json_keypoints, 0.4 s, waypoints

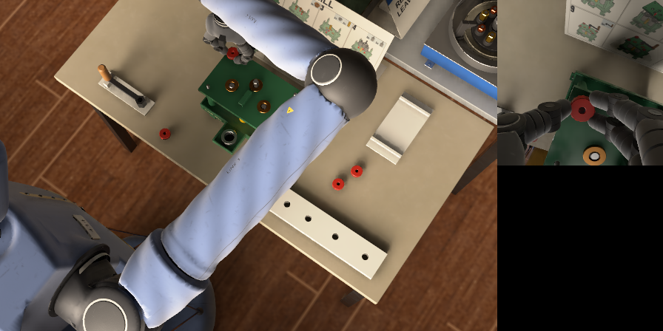R 731 35 981, 0 1 -100, 31 -95 -1, 20, tips 0 -22 176, 15 20 177, -15 21 177. Base. Camera 196 -504 2509, 19 20 -96, 59 -81 -5
{"arm": {"points": [731.6, 34.4, 1101.4, 725.1, 54.5, 981.7, 737.3, 16.5, 981.3], "thumb": [0.0, -21.7, 176.3], "index": [15.2, 20.4, 177.2], "middle": [-15.2, 21.1, 177.2]}, "base": [0.0, 0.0, 0.000]}

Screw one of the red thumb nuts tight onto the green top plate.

{"arm": {"points": [734.8, 36.0, 1100.4, 740.7, 47.5, 980.4, 728.1, 25.3, 980.4], "thumb": [0.0, -3.5, 168.8], "index": [15.2, 6.1, 171.9], "middle": [-15.2, 6.8, 172.4]}}
